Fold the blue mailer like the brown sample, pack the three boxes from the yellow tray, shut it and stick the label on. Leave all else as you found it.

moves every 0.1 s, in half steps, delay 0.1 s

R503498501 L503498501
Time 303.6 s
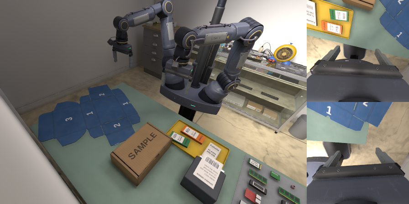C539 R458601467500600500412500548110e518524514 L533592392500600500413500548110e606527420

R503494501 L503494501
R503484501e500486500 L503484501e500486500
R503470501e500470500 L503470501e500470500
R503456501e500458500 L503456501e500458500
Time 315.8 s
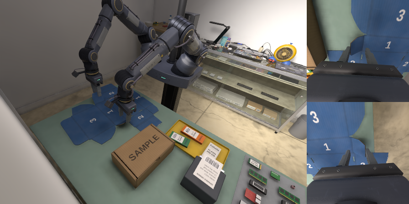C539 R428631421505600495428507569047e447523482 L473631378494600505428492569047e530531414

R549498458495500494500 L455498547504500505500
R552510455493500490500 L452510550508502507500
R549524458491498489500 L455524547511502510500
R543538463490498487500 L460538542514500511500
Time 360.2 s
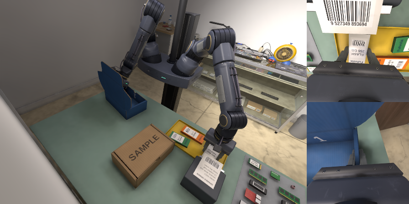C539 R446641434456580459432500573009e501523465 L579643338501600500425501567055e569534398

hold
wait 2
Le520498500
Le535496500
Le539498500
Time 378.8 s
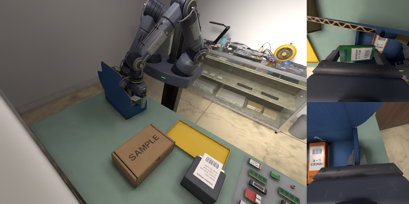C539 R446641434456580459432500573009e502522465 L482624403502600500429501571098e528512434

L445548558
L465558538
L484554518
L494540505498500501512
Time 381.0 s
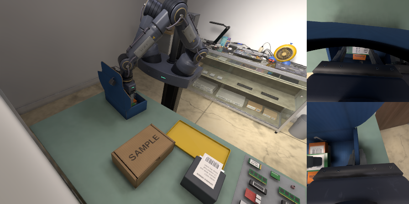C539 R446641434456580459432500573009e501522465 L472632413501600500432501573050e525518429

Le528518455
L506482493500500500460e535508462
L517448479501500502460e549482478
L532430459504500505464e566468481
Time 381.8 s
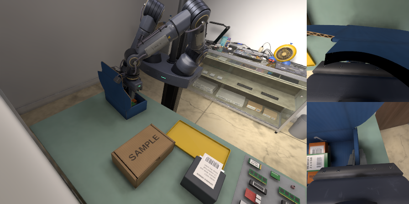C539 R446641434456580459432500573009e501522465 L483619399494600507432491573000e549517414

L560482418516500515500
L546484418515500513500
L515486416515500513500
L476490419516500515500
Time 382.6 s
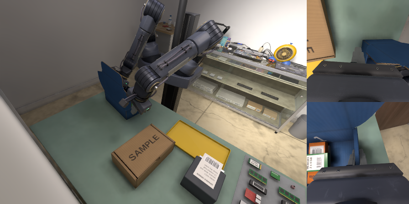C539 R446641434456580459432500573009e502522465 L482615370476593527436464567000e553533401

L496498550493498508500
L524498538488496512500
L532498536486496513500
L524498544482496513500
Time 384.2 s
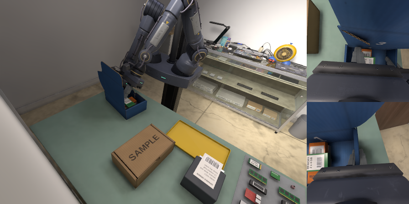C539 R445641434456580459432500573009e501523465 L469615397459584463432499573000e530504448

L486498493
L492498497498500501500
hold
Le502500495
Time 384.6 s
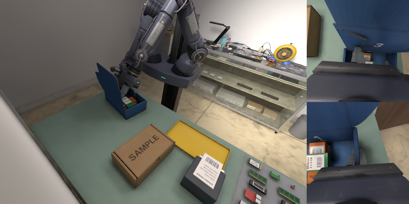C539 R445641434456580459432500574009e501523465 L467615396459582461431500573000e528504449

Le507500486
Le510500482
Le511500482
Le515502476
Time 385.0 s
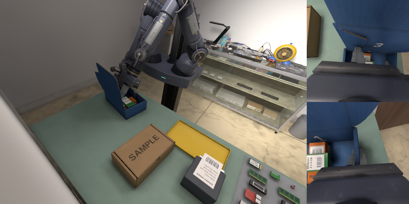C539 R445641434456580459432500574009e501523465 L466615396459582461431501573000e530504445

Le519502469
L500500500e523504463
Le527506457
Le531510453
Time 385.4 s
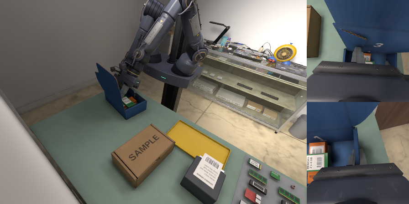C539 R445641434456580459432500574009e501523465 L466615396459582461431501573000e535505438

Le533512448
Le533516448
Le533520446
Le533524448
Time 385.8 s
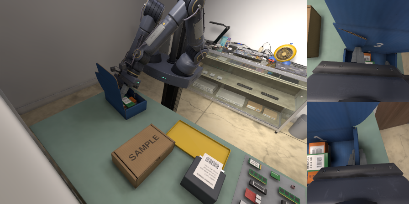C539 R445641434456580460432500574009e501523465 L466615396459582461431501573000e542508427

Le533528448
L502500505498500501530e531526453
L518502516e526510475
L536504530497500503500e523492498
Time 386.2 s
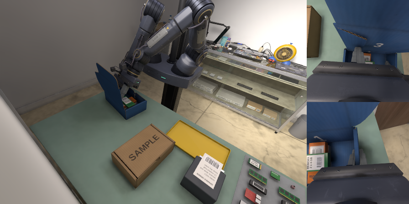C539 R445641434456580460432500573009e501523465 L468615397459582460431501573008e548512419

L555506543496500506500e527484506
L571512540494500507500
L574522504
L562538467
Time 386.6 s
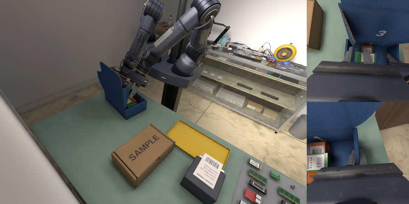C539 R445641434456580459432500573009e501523465 L479617403456579458431501573030e555510418

L532560455
L505574463500500500486
L490578474
L487568486
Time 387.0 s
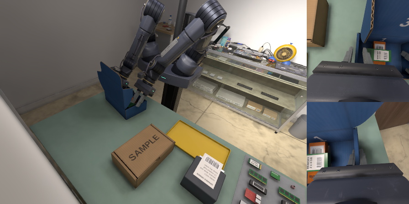C539 R445641434456580460432500573009e501522465 L484632394456579458431500573030e555522407

L490556492
L493544494
L497528497499500498491e485524491
L498512501e489506500
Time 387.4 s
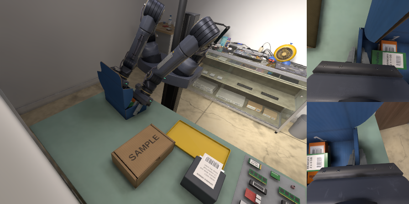C539 R445641434456580460432500573009e501523465 L483640393455579458432500573011e552531403

Le495508498
hold
L501510497500498500497
hold
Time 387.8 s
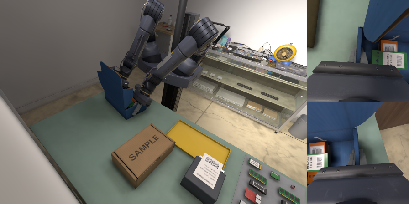C539 R445641434456580459432500573009e501523465 L483640393456579458432501573009e552531403

R500500500500500500500
hold
hold
hold
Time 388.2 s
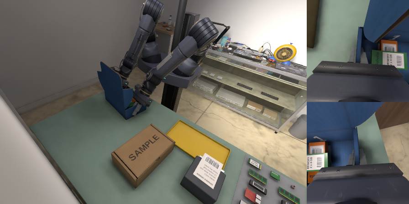C539 R445641434457581460432500573009e500522466 L482640393456579458432500573009e552531403

R501498502500500500500
hold
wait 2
R500498500498500501517
hold
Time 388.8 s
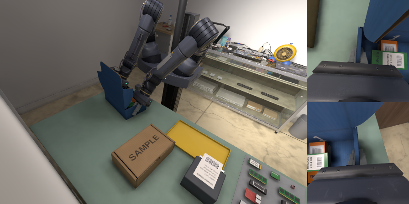C539 R446641434457581461432500573009e500522466 L482640393456579458432500573009e552531403

hold
hold
hold
hold
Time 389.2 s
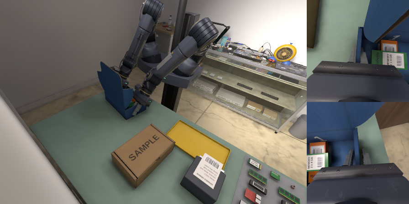C539 R446641434457581460432500573026e500522466 L482640393456579458432500573009e552531403

hold
R499486503494500507500
R500466504493502510500
R504438509
R508412512498502501474
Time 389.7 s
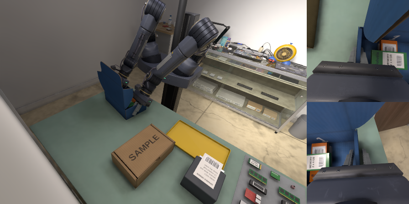C539 R446636434454578458432500574026e505518469 L482640393456579458432500573009e552531403

R500418520502500490500
R487444525505498478500
R472468530507496471500
R465480534507494466500
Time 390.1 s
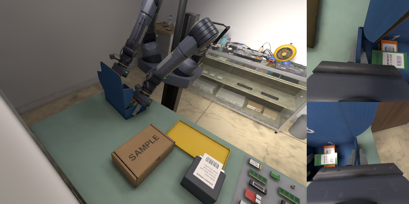C539 R444621439465585460432507573000e489501486 L482640393456579458432500573009e552531403

R465484534508492465500
R463482534508492464500
R462482533508494464500
R461484526508494464500e397520582
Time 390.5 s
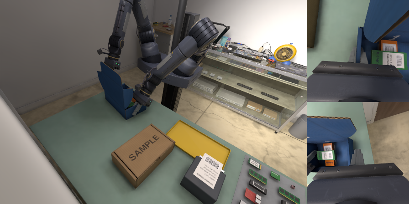C539 R437619445487592463431518571000e458499507 L482640393456579458432500573009e552531403

R455486503508494464500e419532545
R441486476508494464500e424546510
R438490451508494465500
R450494437508494468500
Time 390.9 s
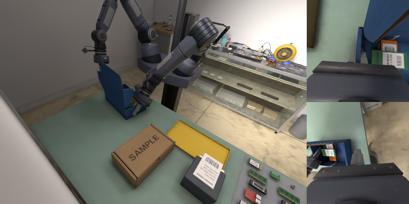C539 R426615444512594469435531569000e442507511 L482640393456579458432501573009e552531403

R487496433504496479500
R532498439
R553498467496500502500
R547498507493502510500
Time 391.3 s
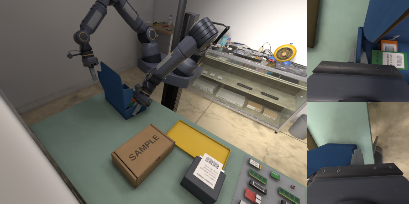C539 R426615431524593471437538568000e440513503 L482640393456579458432501573009e552530403

R537498529489504514500
R539498528486506517500
R549498517488506521500
R557498505489504525500
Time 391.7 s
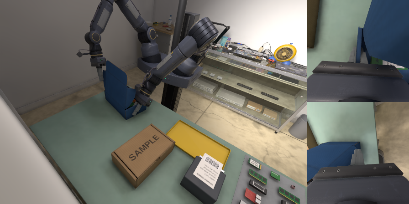C539 R434615435513592463436536567000e446505509 L482640393455579458432500573009e552531403

R559498491493504529500
R556500479496508535500
R550500469497508537500
R538498463499508538500
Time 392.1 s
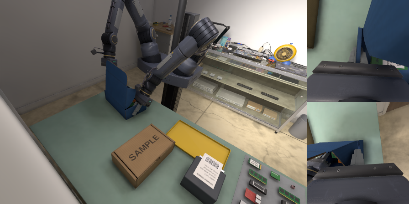C539 R444615433491591459432525569000e466498499 L482640393455579458432500573009e552531403

R527498457501506537500
R515496451500506533500
R502496451500506529500
R495498454500506524500 L502510499
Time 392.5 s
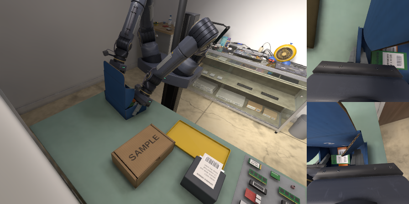C539 R449615425468586460432508573000e496502484 L482640393456579458432501573009e552531403

R490498463499504518500
R488498473499502512500
R489498481499500507500
L502510499500500500519
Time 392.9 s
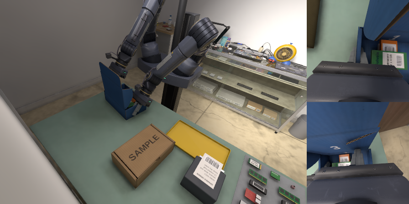C539 R446615418457582461433500574000e505508479 L483640393456579458431500573009e552530403

R511496506498502501500
R533492525497506497540
R552484538493510494540
R561474543492516493540e551476549
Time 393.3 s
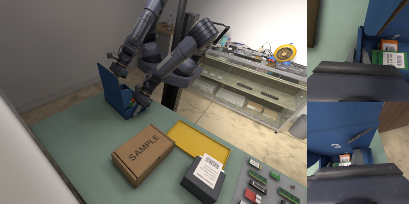C539 R450614420457581461435502576000e511506482 L483641393456580458431500572028e552530403

R552468532489522490540e544480548 L501492502
R531470515485528487540 L504470505496502502500
R515470504484530485540 L506438508
R511466500484530485534 L509410511498502501540
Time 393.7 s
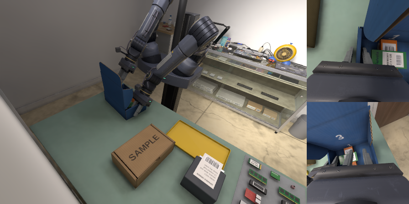C539 R459608425457581461450514585043e518503491 L483637393456579458432501573028e554525406

R507464497483530486500 L516418506506502499540
R506464493483530486500 L527446497517504499540
R506468493485526487500 L530474489522506499540e525454537
R503478497491518491500 L522492490517506499535e506470528
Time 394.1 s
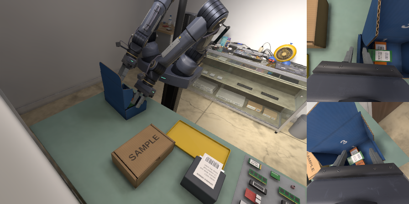C539 R461601424457581461471529591070e521501495 L488623393456582465433496574042e561511415

R502486499493512494500 L515500493513504501500e493482519
R502488499494510496500 L515512500514502498500e467482528
R502488499494510496500 L517518503514502496500e430476549
R502488499496510495500 L514504496511502500500e406474573
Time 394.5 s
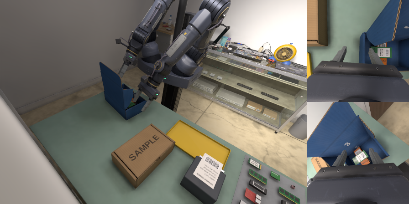C539 R462598423457581461481534592070e522501496 L491625392455586476435488575070e554507422

R502480499492516493500 L512496488508502503500e422484561
R505470496488524488500 L514510487507502501500e449506523
R506466493485528487500 L512528492e479520488
R507464490483530486500 L507530497502500499500e495520474
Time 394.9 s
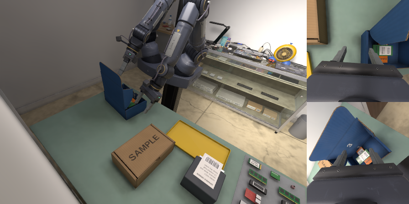C539 R462593422457582461496541591070e525501498 L493626390454587482437483575070e543507428

R506464493483530486500 L503520501e500514480
R505464491483530486500 Le497510488
R501470488484530485500
R498474486484530485500
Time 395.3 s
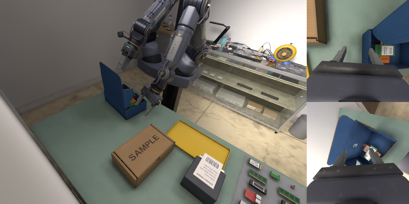C539 R463586420457581461520551584070e528502500 L494628390452586483437480575070e544508426

R492474482484530485500
R485474472483532486500
R476478461483532486500
R467486451483530486500
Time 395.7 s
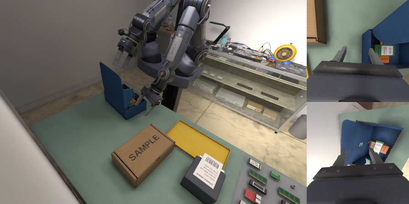C539 R461581414457581461544557570070e529505495 L493628390452586483437480575070e544508426

R467506456486526489500
R474530466489520490500
R485544482493512494500
R500548500
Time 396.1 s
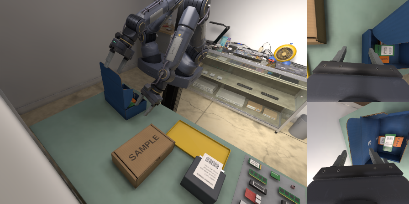C539 R455584406457582461560558556070e526510486 L493628390452586483437479575071e544508426

R508538507
hold
R502506504500500500460
R499500503500500500460
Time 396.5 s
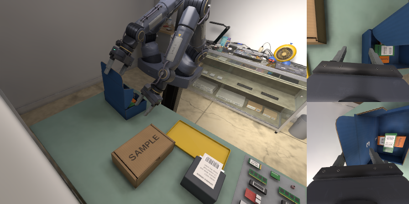C539 R456590406457581461560558555070e526511485 L493628390452586483437479575070e544508426

R499500503499500498460
R499500503499500498460
R499502503500500500460
R501500502500500500474
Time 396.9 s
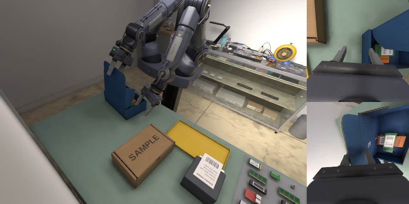C539 R456590406457581461560558554031e526511485 L493628390452586483437479575070e544508426

hold
hold
R498494501498500501497
R498494501
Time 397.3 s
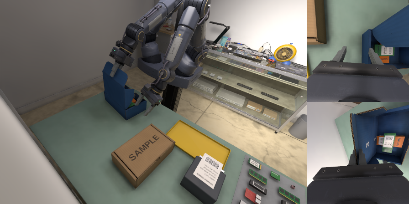C539 R456591406458582462561557555003e526511484 L494628390452586483437479575070e544508426

R498492501496502502504
hold
hold
hold
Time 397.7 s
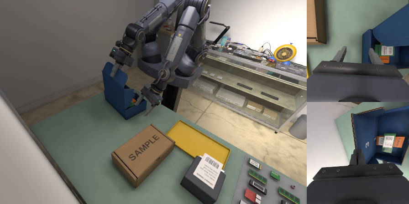C539 R456591406457582462561557556003e526511484 L494628389452586483437479575070e544508426

R502500504500500500500 L499498503500500500500
hold
hold
hold
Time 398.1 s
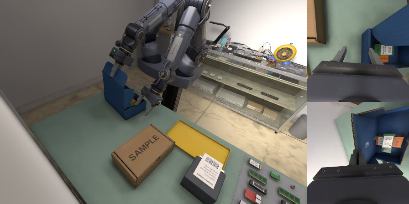C539 R456591406458583463561556556005e526511484 L493628389451586484437478575070e545508426

hold
R499500503498500501531 L502506504
R498496501500500500540 L502512504
R497480497507500492540
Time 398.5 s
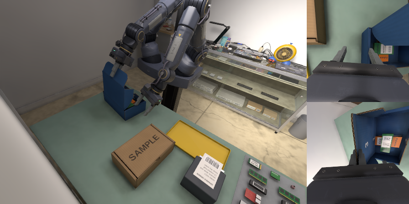C539 R456591406458582462561557556005e526511484 L493628389451586483437479575070e545508426

R493462494514498483540 L503512503
R490452493520498476540
R489446494521498473531
R490450493523498474500
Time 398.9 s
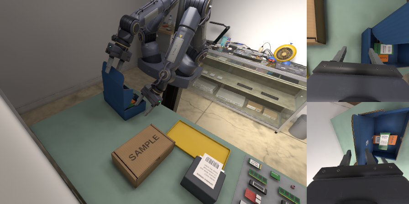C539 R455583405469591472567542562056e515508482 L493628389450585484437477575070e545508425

R490456493523498474500
R489464490525500473500
R486472489523500474500
R479488483523500474500
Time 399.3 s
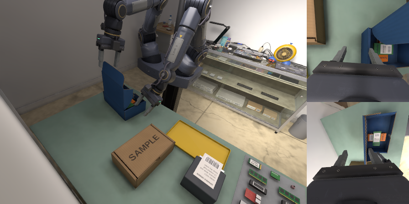C539 R452574402487598488572518567066e500511474 L493628389450585484437477575070e545508425

R478502481519500478500
R483508488511500486500
L503510503
hold
